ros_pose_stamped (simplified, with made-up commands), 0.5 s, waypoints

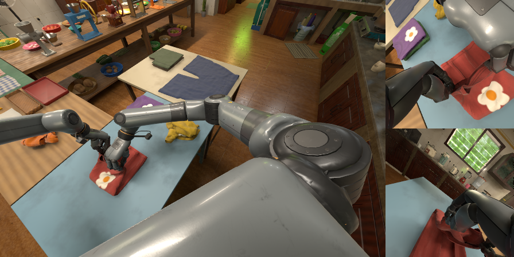R 421 171 112, -18 30 -94, -49 80 35, 0, tips 15 43 121, 24 57 124, 6 57 125, -13 51 121. L 540 246 109, -28 44 -85, -44 73 53, 0, tips 17 -50 119, 24 -56 124, 6 -55 124, -13 -50 121. Base. Camera 113 -32 688, 49 -25 -83, -46 -89 0
right_pose: {position: {x: 0.4207, y: 0.1708, z: 0.1123}, orientation: {x: 0.269, y: -0.946, z: -0.171, w: 0.048}}
right_gripper: {position: 0.0000}
right_thumb: {thumb_x: 0.0153, thumb_y: 0.0432, thumb_z: 0.1214}
right_index: {index_x: 0.0244, index_y: 0.0569, index_z: 0.1245}
right_middle: {middle_x: 0.0056, middle_y: 0.0567, middle_z: 0.1245}
right_ring: {ring_x: -0.0129, ring_y: 0.0508, ring_z: 0.1210}
left_pose: {position: {x: 0.5396, y: 0.2462, z: 0.1091}, orientation: {x: 0.259, y: -0.926, z: -0.262, w: 0.078}}
left_gripper: {position: 0.0000}
left_thumb: {thumb_x: 0.0166, thumb_y: -0.0503, thumb_z: 0.1189}
left_index: {index_x: 0.0243, index_y: -0.0557, index_z: 0.1239}
left_middle: {middle_x: 0.0056, middle_y: -0.0555, middle_z: 0.1244}
left_ring: {ring_x: -0.0129, ring_y: -0.0505, ring_z: 0.1212}
base: {forward: 0.0000, left: 0.0000, turn_left: 0.000}

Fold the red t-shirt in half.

right_pose: {position: {x: 0.4375, y: 0.1436, z: 0.0846}, orientation: {x: 0.268, y: -0.942, z: -0.197, w: 0.054}}
right_thumb: {thumb_x: 0.0206, thumb_y: 0.0690, thumb_z: 0.1082}
right_index: {index_x: 0.0229, index_y: 0.0387, index_z: 0.1161}
right_middle: {middle_x: 0.0056, middle_y: 0.0469, middle_z: 0.1199}
right_ring: {ring_x: -0.0130, ring_y: 0.0508, ring_z: 0.1210}
left_pose: {position: {x: 0.5563, y: 0.2191, z: 0.0816}, orientation: {x: 0.255, y: -0.909, z: -0.317, w: 0.090}}
left_thumb: {thumb_x: 0.0207, thumb_y: -0.0674, thumb_z: 0.1095}
left_index: {index_x: 0.0233, index_y: -0.0387, index_z: 0.1159}
left_middle: {middle_x: 0.0056, middle_y: -0.0463, middle_z: 0.1202}
left_ring: {ring_x: -0.0130, ring_y: -0.0504, ring_z: 0.1212}
